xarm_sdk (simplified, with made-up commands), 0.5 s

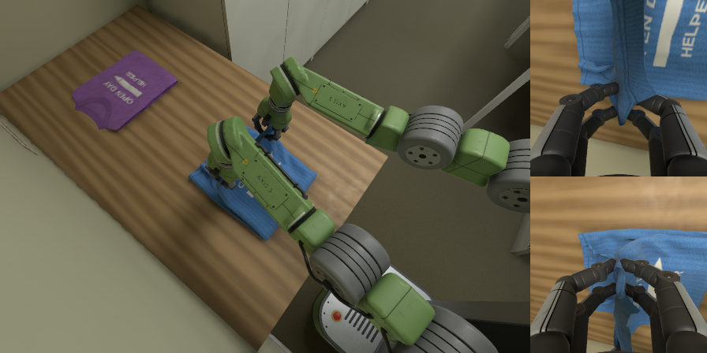R 740 -84 884, 23 1 -97, -97 -3 -23, 0, tips 19 -8 143, 18 8 143, -18 8 144, -18 -8 144. L 733 114 882, 23 1 -97, -97 -4 -23, 0, tips 18 8 144, 18 -6 144, -18 -7 144, -18 9 145. Base. Camera 445 286 1576, 26 -32 -91, -76 -65 1
right.set_servo_cartesian([740.0, -84.0, 883.9, -166.8, -0.1, -88.1])
right.set_gripper_position(0)
right.move_thumb(18.8, -7.9, 143.4)
right.move_index(18.4, 8.0, 143.5)
right.move_middle(-18.4, 7.7, 143.9)
right.move_ring(-18.4, -7.7, 143.7)
left.set_servo_cartesian([733.0, 113.9, 882.3, -167.0, -0.1, -87.9])
left.set_gripper_position(0)
left.move_thumb(18.4, 8.4, 144.2)
left.move_index(18.4, -6.3, 143.6)
left.move_middle(-18.4, -7.2, 143.9)
left.move_ring(-18.4, 8.8, 144.9)
base.move(0.0, 0.0, 0.0)

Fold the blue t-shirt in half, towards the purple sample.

right.set_servo_cartesian([734.6, -84.3, 883.9, -166.9, 0.0, -88.1])
right.move_thumb(18.7, 15.1, 129.5)
right.move_index(18.4, -25.7, 120.6)
right.move_middle(-18.4, -26.3, 119.8)
right.move_ring(-18.4, 27.2, 119.7)
left.set_servo_cartesian([728.5, 114.4, 882.4, -167.0, -0.1, -87.9])
left.move_thumb(18.5, -16.1, 129.5)
left.move_index(18.4, 28.0, 119.7)
left.move_middle(-18.4, 28.5, 118.7)
left.move_ring(-18.4, -29.2, 118.6)
base.move(3.2, 0.0, 0.0)
